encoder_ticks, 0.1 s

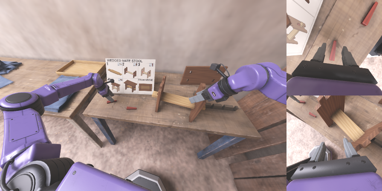R joints 140 53 55 110 108 65 -25, 512 -137 277, 28 45 -85, 80 -59 -5, 58. L joints 106 66 56 79 98 72 -79, 566 418 51, 17 -30 -94, -87 -48 0, 52. Torso joints 663. Base. Head 16 46. Camera 128 23 621, 67 20 -72, 28 -96 0
3637,2646,2669,3302,3272,2790,1764,58,3255,2798,2686,2941,3166,2868,1150,52,663,0,0,2048,2235,2567

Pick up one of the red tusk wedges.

3636,2646,2670,3301,3272,2790,1764,58,3234,2790,2687,2934,3177,2846,1151,52,663,0,0,2048,2235,2567
